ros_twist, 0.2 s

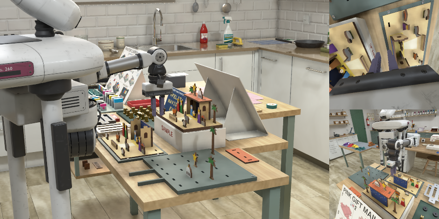R 723 265 994, 0 0 -100, -97 25 0, 20. Base. Camera -355 -1253 1483, 57 78 -25, 81 -59 -1

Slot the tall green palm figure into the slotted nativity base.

twist: {linear: {x: 0.088, y: -0.200, z: 0.014}, angular: {x: 0.00, y: 0.00, z: 0.00}}
gripper: {position: 0.020}
cmd_vel: {linear: {x: 0.000, y: 0.000}, angular: {z: 0.00}}
